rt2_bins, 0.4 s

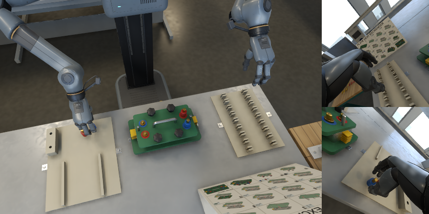R 512 -291 39, -1 0 -100, 100 -3 -1, 39, tips 17 19 123, 26 74 125, 6 75 124, -13 40 66. L 558 339 239, 18 0 -98, -98 0 -18, 67, tips 16 -5 124, 27 -88 125, 6 -88 125, -13 -40 67. Base. Camera 941 -112 803, -50 14 -86, 25 97 2

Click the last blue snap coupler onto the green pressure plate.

0 128 128 119 128 128 128 151 128 128 128 128 128 128 128 128 128 128 128 128 128 128 128 128 128 128 77 128 128 128 128 128 128 128 128 128 128 128 128 128 128 128
